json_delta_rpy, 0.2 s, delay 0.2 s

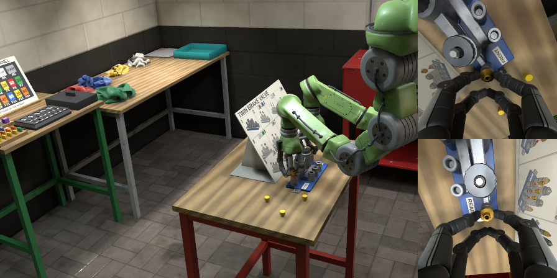R 415 -187 64, -1 0 -100, 100 -9 -1, 18, tips 17 -17 145, 18 17 145, -18 4 145, -18 -5 146. L 427 22 64, 0 0 -100, -79 61 0, 18, tips 19 16 145, 18 -18 145, -18 -5 145, -18 4 145. Base. Camera -116 1402 882, 49 -77 -41, -86 -50 -9

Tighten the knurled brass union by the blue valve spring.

{"right": {"grip": 0.11, "thumb": {"thumb_x": -1.1, "thumb_y": -24.7, "thumb_z": 13.2}, "index": {"index_x": 1.0, "index_y": 34.5, "index_z": 21.0}, "middle": {"middle_x": 0.0, "middle_y": 35.0, "middle_z": 26.8}, "ring": {"ring_x": 0.0, "ring_y": -35.2, "ring_z": 26.9}}, "left": {"position": {"x": 0.4, "y": 0.1, "z": 1.0}, "grip": 0.11, "thumb": {"thumb_x": 0.4, "thumb_y": 25.5, "thumb_z": 13.9}, "index": {"index_x": 0.0, "index_y": -34.6, "index_z": 20.1}, "middle": {"middle_x": 0.0, "middle_y": -33.0, "middle_z": 24.5}, "ring": {"ring_x": 0.0, "ring_y": 33.1, "ring_z": 25.1}}}
